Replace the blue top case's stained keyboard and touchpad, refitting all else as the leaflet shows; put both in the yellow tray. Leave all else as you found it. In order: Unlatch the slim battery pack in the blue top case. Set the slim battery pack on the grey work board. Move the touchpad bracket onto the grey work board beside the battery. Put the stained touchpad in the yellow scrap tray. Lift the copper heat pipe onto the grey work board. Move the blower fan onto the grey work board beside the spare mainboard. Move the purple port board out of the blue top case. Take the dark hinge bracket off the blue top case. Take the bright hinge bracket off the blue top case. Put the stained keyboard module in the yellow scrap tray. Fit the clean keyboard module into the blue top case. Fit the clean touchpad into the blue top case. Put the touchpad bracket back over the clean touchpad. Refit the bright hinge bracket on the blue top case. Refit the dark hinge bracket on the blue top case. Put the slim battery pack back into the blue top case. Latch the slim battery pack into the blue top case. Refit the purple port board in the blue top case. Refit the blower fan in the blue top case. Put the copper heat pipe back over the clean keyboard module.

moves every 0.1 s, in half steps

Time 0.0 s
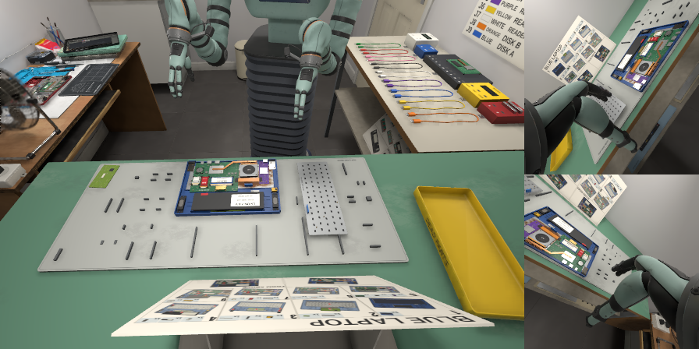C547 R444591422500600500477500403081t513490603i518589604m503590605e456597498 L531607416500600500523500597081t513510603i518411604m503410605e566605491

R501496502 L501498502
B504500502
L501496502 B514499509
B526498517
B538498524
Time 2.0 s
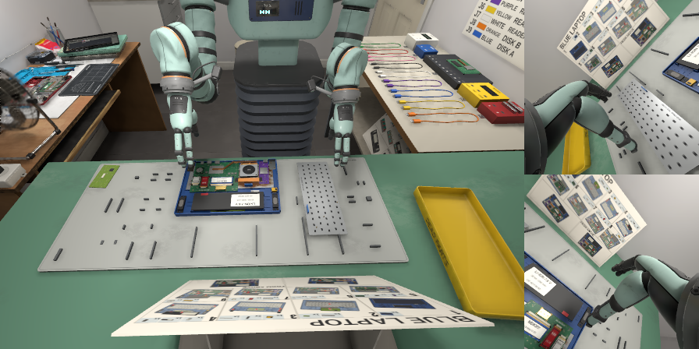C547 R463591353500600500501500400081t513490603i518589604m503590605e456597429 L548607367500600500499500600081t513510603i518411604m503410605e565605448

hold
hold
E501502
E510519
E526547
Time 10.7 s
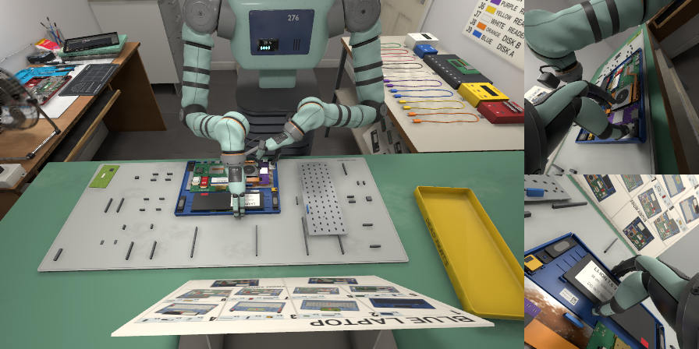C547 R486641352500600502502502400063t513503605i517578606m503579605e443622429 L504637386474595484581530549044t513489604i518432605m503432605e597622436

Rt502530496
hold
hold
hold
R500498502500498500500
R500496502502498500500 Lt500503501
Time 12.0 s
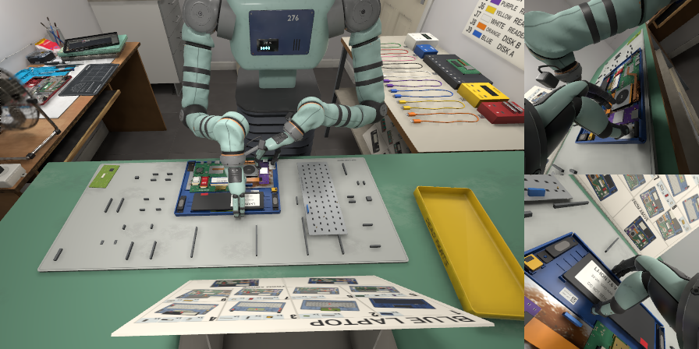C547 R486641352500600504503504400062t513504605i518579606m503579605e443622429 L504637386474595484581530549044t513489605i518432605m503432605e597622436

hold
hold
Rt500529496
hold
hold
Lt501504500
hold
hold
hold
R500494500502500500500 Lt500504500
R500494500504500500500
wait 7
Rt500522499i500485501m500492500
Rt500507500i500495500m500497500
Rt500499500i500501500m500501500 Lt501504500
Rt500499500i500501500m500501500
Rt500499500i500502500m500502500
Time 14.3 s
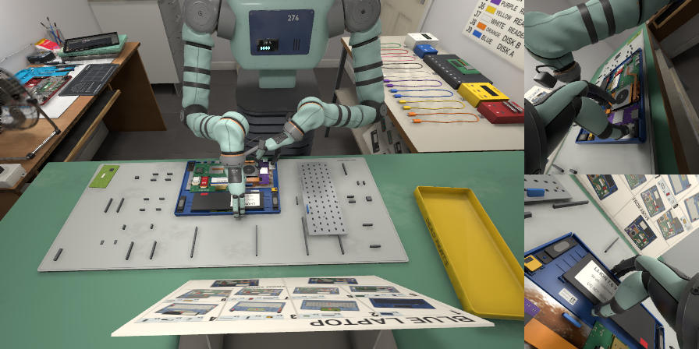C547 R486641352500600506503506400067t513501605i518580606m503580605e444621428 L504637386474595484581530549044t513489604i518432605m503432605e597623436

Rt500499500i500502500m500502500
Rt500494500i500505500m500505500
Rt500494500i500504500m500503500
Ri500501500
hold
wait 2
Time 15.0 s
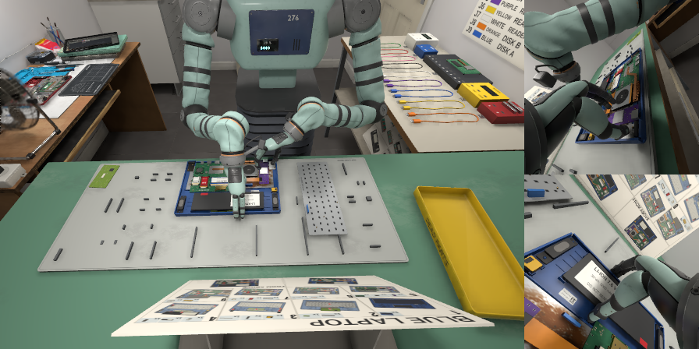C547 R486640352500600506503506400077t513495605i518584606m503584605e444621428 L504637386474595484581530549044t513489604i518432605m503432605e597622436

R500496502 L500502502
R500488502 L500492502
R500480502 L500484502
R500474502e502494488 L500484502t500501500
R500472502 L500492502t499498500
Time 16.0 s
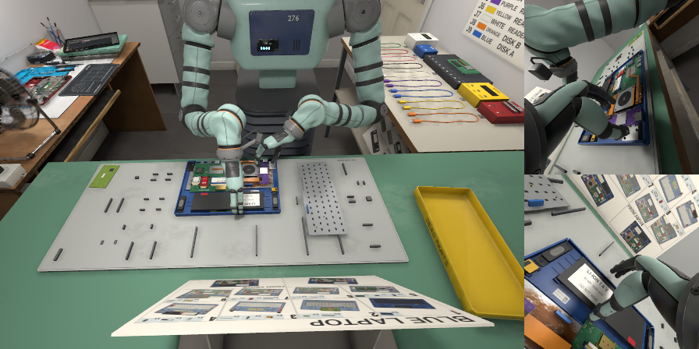C547 R484635351499600505507505400074t513496605i518583606m503583605e443620426 L504635386474595484581531549044t513489604i518432605m503432605e597622435

R462494499492470500500t500511500i500489500m500488500 L498496484
R456494499490460498500t500510499i500490499m500488500 L495494468500500498500
R452494499488454496500t500509499i500491499m500495500 L493492444502500496500
R452494497488450494500t500503500i500496500m500495500 L491492424504500494500
R454494497488446492500m500499500 L490490410504500492500
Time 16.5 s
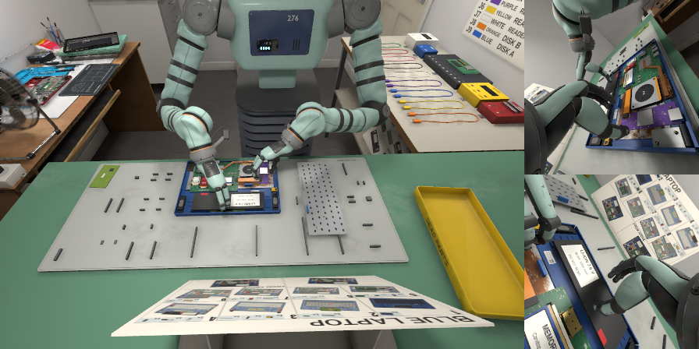C547 R472634350502600495547495412049t513508604i518569605m503570605e425616430 L502635371477596486583527550044t513489604i518432605m503432605e594618425

R456494497488446492500t500508500i500495500m500496500 L488488404504500492500
R454494499490448492500t500502500i500498500m500498500 L491488414504500494500
R452492499490450490500t500506500i500496500m500497500 L493490430502500496500
R454492497492456488500t500499500i500501500m501500500 L495492450500498496500
R460494497494464490500m500501500e490486492 L499494468
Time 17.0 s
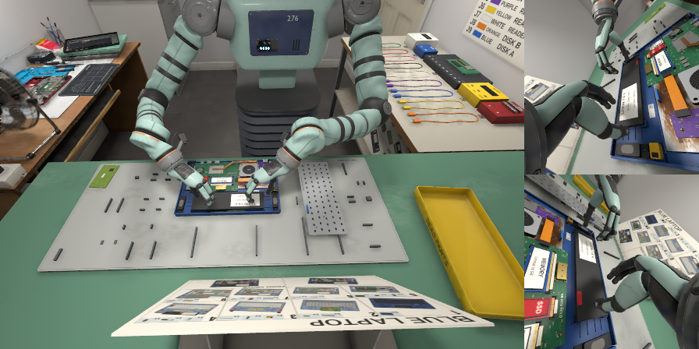C547 R460633349515598490580482443041t513513605i518566605m504567605e412609433 L499633351483598489584520551044t513489604i518432605m503432605e586607409

R468494497496472494500m500501500 L500496484
R476494500498482498500
R488496502498490500500
R498496502 L502496504
R502496502500500500500
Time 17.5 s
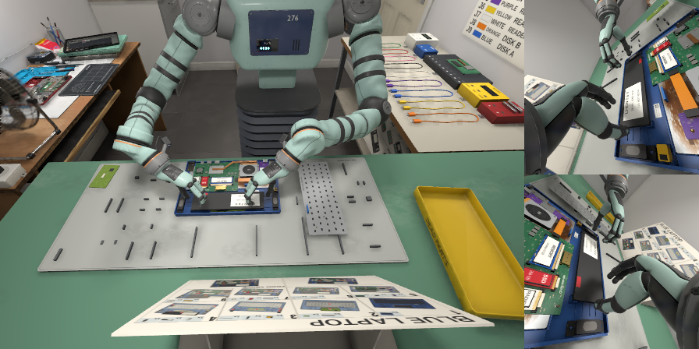C547 R456633349518598490586479453044t513511605i518567605m503568605e411607432 L499633350482598489583521551044t513489604i518432605m503432605e585606408

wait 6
L504496502
hold
hold
hold
R504510502 L500512502
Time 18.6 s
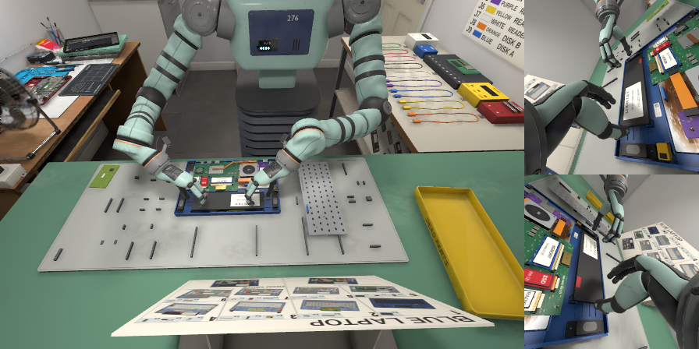C547 R456633349518598490586479453044t513511605i518567605m503568605e411607432 L499633350483598489583521551044t513489604i518432605m503432605e585606408

R504524502502500500500 L500524502
R502524502 L500522502
R502516502 L502516500
R506508502 L498508502
R510500504 L494500502
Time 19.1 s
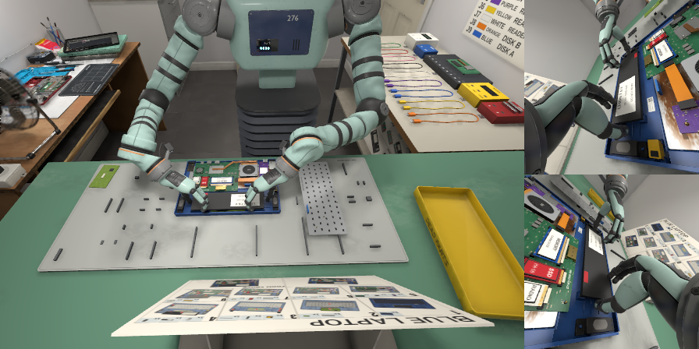C547 R456639349518598491586480453044t513511605i518567605m503568605e413609432 L499638349482598489583521551044t513489604i518432605m503432605e584607410

R510496504 L494498502
R510496502 L494496502
hold
L500496502
Rt502503500
Rt502504500 Lt501498500
hold
Rt502505500
Rt503505500 Lt501497500
R504494502 L502494502
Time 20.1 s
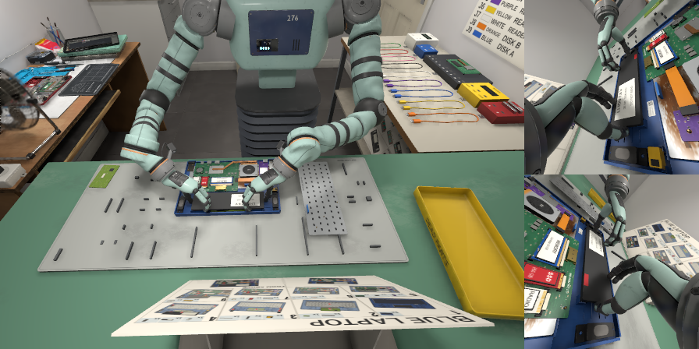C547 R458638349518598491586480453046t512509605i518567605m503568605e413609432 L497639349483598489584521551045t512490604i518432605m503432605e583607409

R504492502t503506500 L502492502t502497500
R502488502 L502488502
R502482502t503507499 L502484502t502496500
R504476498t503507499 L502476498
R504470490 L500470492
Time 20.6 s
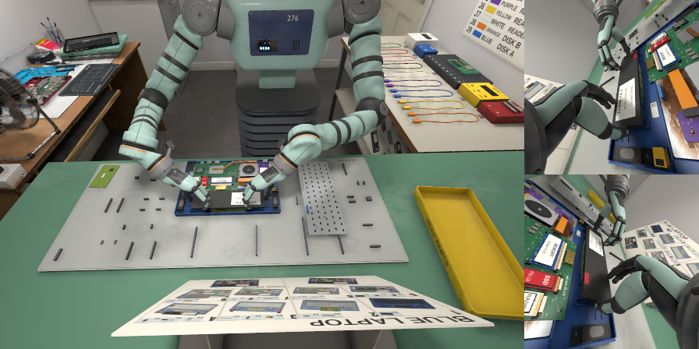C547 R458636349518598491586480453044t512511604i518567605m503568605e412608431 L498636349483598489584521551046t512491605i518432605m503432605e583606408

R505472468 L501474468t502495500
R507480444 L503480444
R509488422 L505488424t502494500
R510494414 L508496414
R509502422t503506500 L505504422t503493500
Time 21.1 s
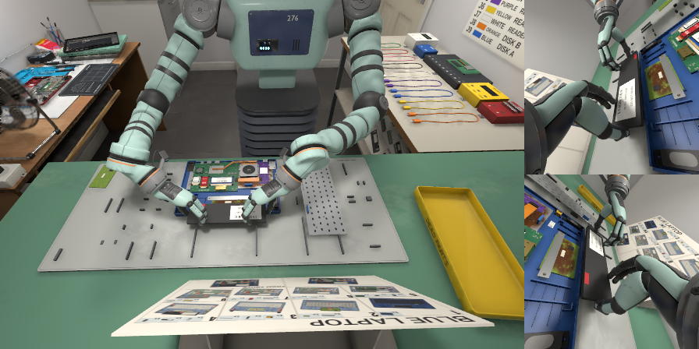C547 R459633332519598492586480453044t513511604i518567605m503568605e419601416 L499632332483598489584520551046t512491605i518432605m503432605e576597401

R507510436 L503512438
R507516464 L503518464t503493499
R506520488t503506500 L502522490t503492499
R504518498 L500518500
R504510502 L500512502
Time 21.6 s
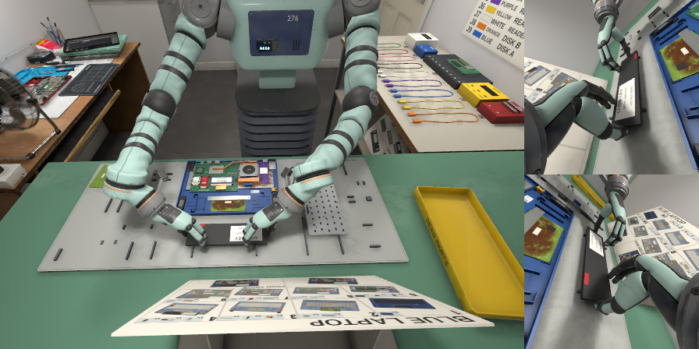C547 R459638322518598491586480453045t513510604i518567605m503568605e427598408 L499638323483598489584521551044t512489604i518432605m503432605e568592398

R504502502t503507500 L500504504
Lt503493500
R504496502
Rt503508500 Lt504493500
L500496504
R500496502 L504496504
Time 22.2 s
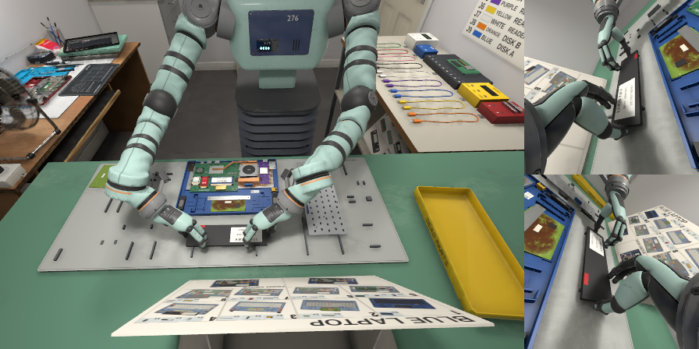C547 R459639322518598491586480453045t513510605i518567605m503568605e428598408 L499639323483598489584521551044t512489604i518432605m503432605e567593398

R494496502 L508496504
R490494502t503508500 L512496504
R490490502t502506499 L514492504
R492476502 L514478504t501497500
R494462502t500500499 L510464504t499502500
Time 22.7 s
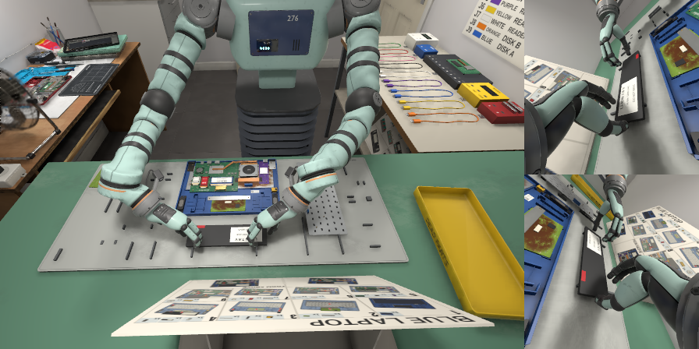C547 R456636322518598491586480453037t515518604i518567605m503568605e426597408 L502636323483598489583521551038t516483604i518432605m503432605e571593398

R496456504t498495500 L508456504t498505500
R496456504t497493501 L508456504t497506500
R498472502 L506470502t498504500
R500488502t499497500
hold
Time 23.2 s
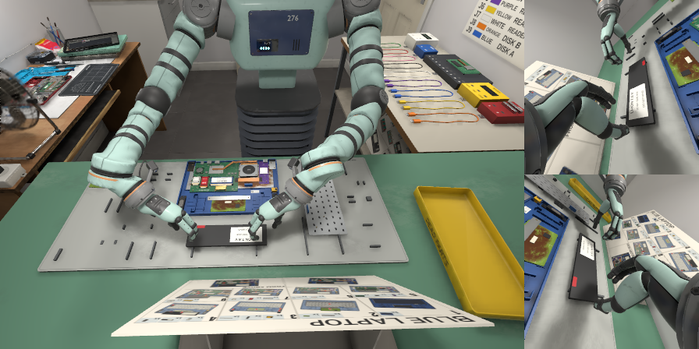C547 R455630322518598491586480453044t513511605i518567605m503568605e424595408 L503630323483598489583521551044t513489604i518432605m503432605e574592397

hold
hold
Lt500503501i500497501m500504499
Lt500509501i498490501m500515491
Lt500516500i496484500m501526476
Lt500518498i496483498m502526464
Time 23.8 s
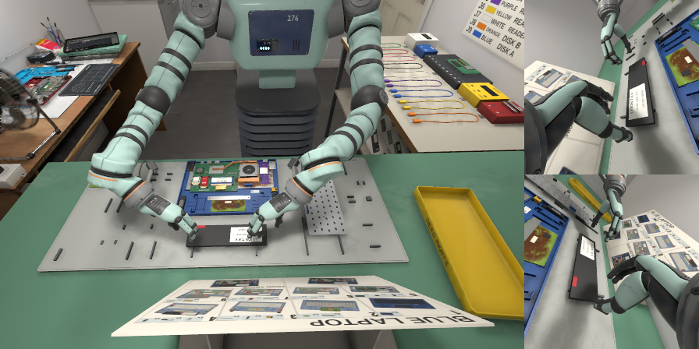C547 R455630322518598491586480453044t513511604i518567605m503568605e424595408 L503630323483598489583521551052t513501605i515419606m504454589e574592397

Lt500513498i497489497m502514470
Lm501505482
Lm500501493
Lm500501497
Lm500500498
Rt500498501i500504501m500496499
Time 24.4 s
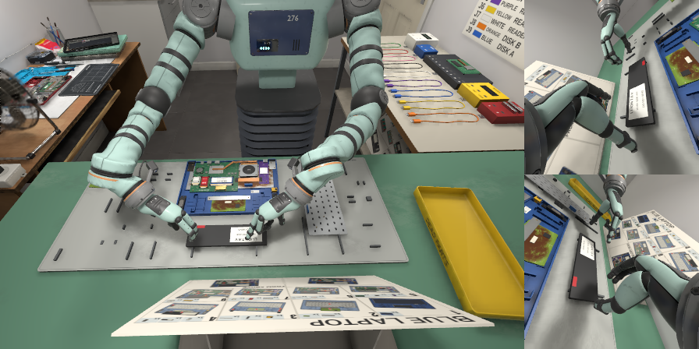C547 R455630322518598491586480453044t513511604i518567605m503568605e424595408 L503630323483598489583521551059t513510603i513414605m505464563e574592397

Rt500491501i498511501m500485491
Rt500484500i496516500m501474476
Rt500482498i496514498m502474464
Rt500486498i497511497m502486470
Rm501495482
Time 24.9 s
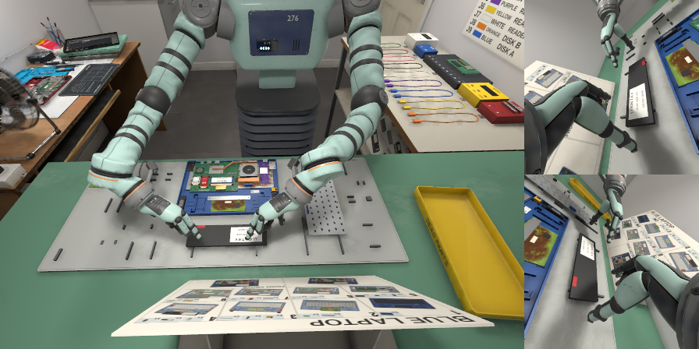C547 R455630322518598491586480453055t513494604i514585605m505539575e424595408 L503630323483598489583521551059t513510603i513414605m505463562e574592397

Rm500499493
Rm500499496
R504496504500502500500t500503501i500497501 L502496506t500498501i500503501
R506498516502508500500t500508501i500491496m500500499 L496498518504494500500t500493501i500508496
R507500530506516500500t500511498i499488491 L491502530506484500500t500490498i500511491
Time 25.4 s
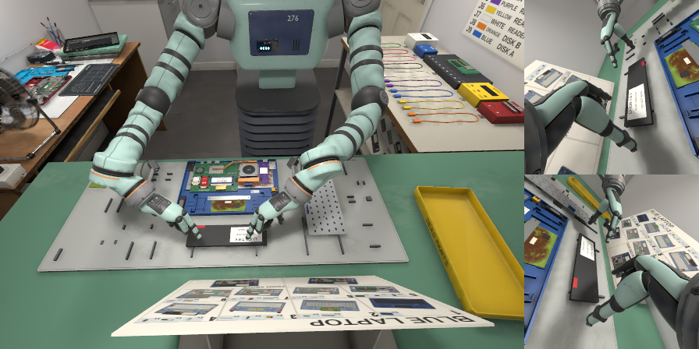C547 R456630323518598491584480450054t513492604i513582606m505536562e423596409 L502630324483598490583520553055t513509604i513419606m505463562e574592398

R511504542510526500500t500513492i500490487 L487502542510472502500t500488494i500510488
R513506550514536498500t500512487i500491489 L483506552516464504500i500509489
R515506552516544494500t500510488i501490494e477532550 L483506554518458504500i501510494
R513506552518546494500t500511493i501489498e481530548 L483506550518452506500t497502492i501510497
R513506550518548492500t500510497i501490499 L485506548518450508500i501510499e494526520
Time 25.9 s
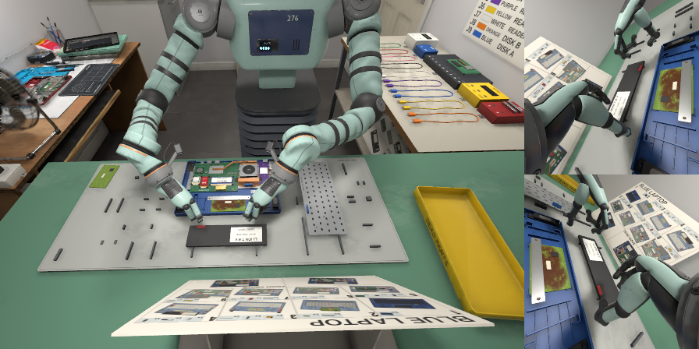C547 R459632336518598498561487422026t513511591i514563592m505537562e415605423 L498632337482598497558513581029t514491604i514437592m505463562e576601403

R513506548518548490500t501511499i501490500 L485506550518452510500t499501488i501510500e496518514
R513504550516548488500t502509500i501495500 L485506550516452510500t499494492i500505500e496514512
R513506550516546488500t501507500i500496500 L485506550514452512500t500490495i500504500e494512510
R513506548514540488500t501505500i500498500 L485506550512458512500t501490497e490518516
R511506546510534490500t500497499i501495499m500500499 L485506546510466510500t501490499e486518516
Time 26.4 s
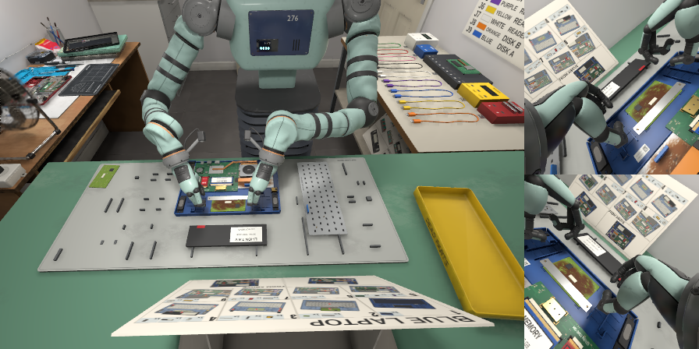C547 R462634350528596502521496402008t515524591i515554591m505537562e413611436 L493635350472596501516504599017t513484591i515446592m505463562e575606408

R509504538506524494500t500497500i500499500m500501500 L487504538506476508500t501490500e492510510
R507502530504516496500t500501500m500500501 L491502530504484506500t500498499i501506498m500500499e494508508
R506500518t500505498i501495498m500500499 L498500518t500501500i500501500m500500501e496506506
R504500506502502498500t500501500i500501500m500499500 L500498506502498500500t501498500m500500501e498502502
Rt500501500i500499500 Le498498498
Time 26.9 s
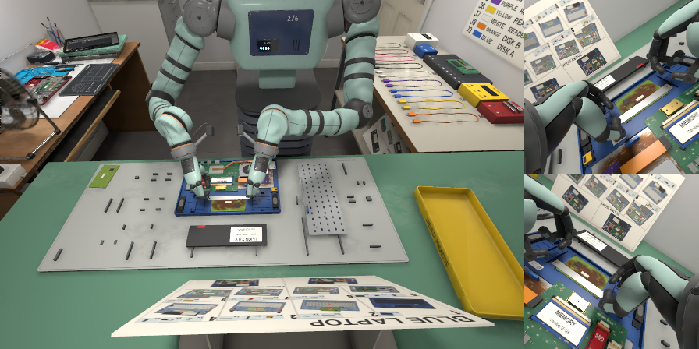C547 R464636356533595501507499400005t515526589i515550590m505536562e413614441 L491636357468595500503501600010t514478591i515448591m505463563e573609410

R502496500500500500500i499503501m500500501 L502496502500500500500t501496500
Lt500494497i501506497m500500498
Lt500499500i500499500m500500499
hold
Lm500500501
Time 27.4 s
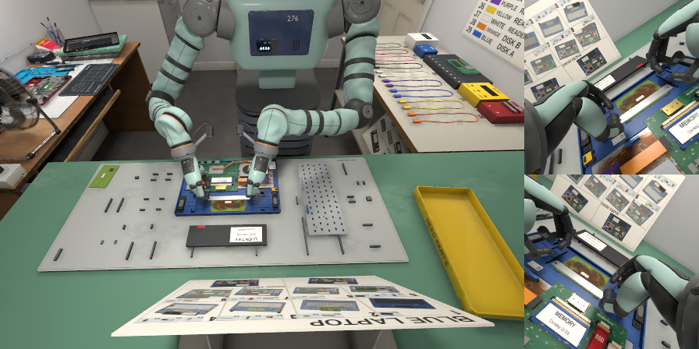C547 R464635356533594501507499400006t515526590i515553591m505536563e413614441 L491636357468595500503501600005t515473590i515448591m505463562e573609410

Li500499501
hold
R502500502 L502500502
R502512504 L500512502
R502524504 L498526502
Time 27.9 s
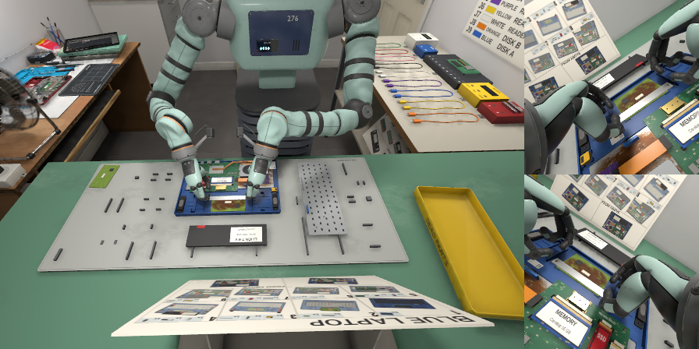C547 R464638356533594501507499400006t515526590i515553591m505536563e414615442 L491638357468595500503501600006t515474591i515447592m505463562e573609410

R502528502 L498528502
R500524502 L500524502
R500516502 L502516502
R502510502 L502510502
R502504502 L502504502
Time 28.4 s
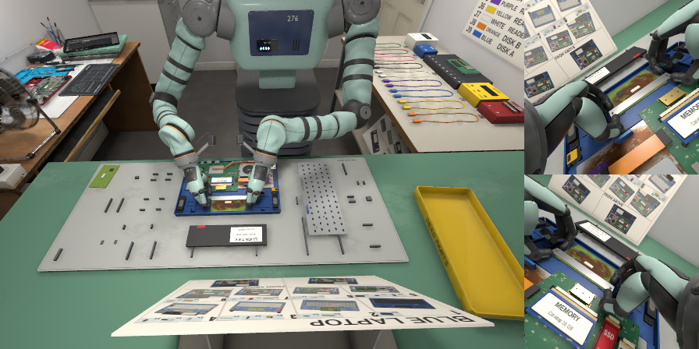C547 R464644356533594501507499400006t515526590i515553591m505536563e415617444 L490644357468595500503501600006t515474591i515447592m505463562e573610412

hold
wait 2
Rt500505500i501495500 Lt500495500i500505500
hold
Li501506500
Rt500499500i500499500 Lt500501499i500502499
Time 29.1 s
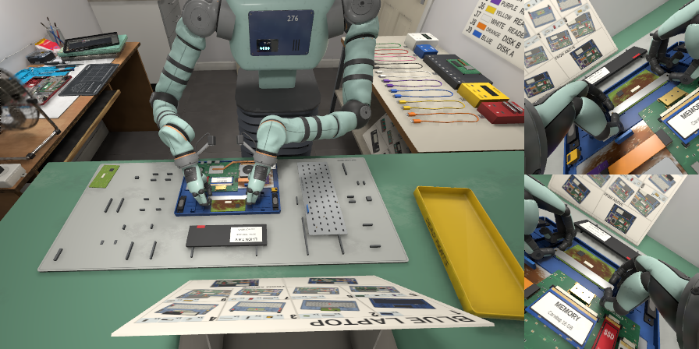C547 R464644356533594501507499400003t515528591i515550592m505536563e415617444 L490644357468595500503501600002t515472591i515450593m505463562e573610412

Rt500501498i500497498m500500499 Lt500498498i501504497m500500498
Rt500503498i500496498m500500497 Lm500500497
Lt500496498i501504498
Rm500500497 Lm500500497
Rm500500497 Lm500500497
hold
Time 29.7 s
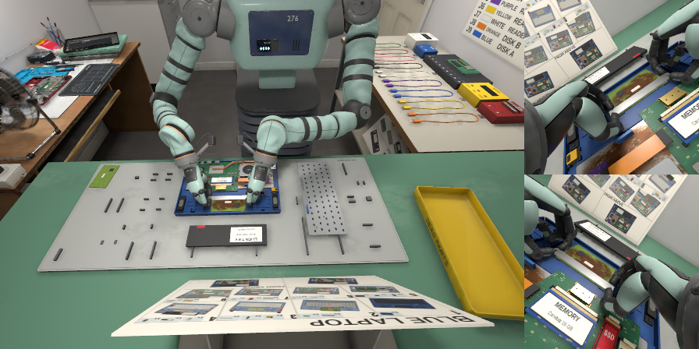C547 R464644356533594501507499400003t514528590i515550592m505537558e415617444 L490644357468595500503501600003t515472590i515450592m505463558e573610412

Ri501496498m500500497 Lm500500497
R502496502 L502496502
R502492502 L502494502
R502488502m500501498 L502490502t500498499i500503499
R502486502 L502486502
R502480500t500502499i500497499 L502480500m500500501
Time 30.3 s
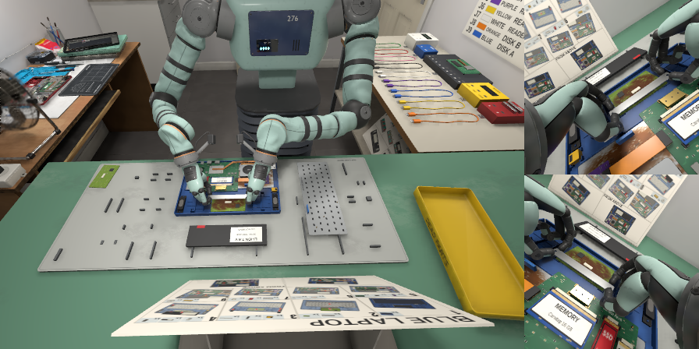C547 R464642356533595501507499400003t514528590i515550592m505537555e415616443 L490643357468595500503501600003t515472590i515450592m505463555e573610412

R502472496m500500501 L502472496
R500470480m500499502 L500470480
R499472458 L499472458e490470472
R499480444t501502499 L499480444e487462468
R499486440 L499486440e482464472
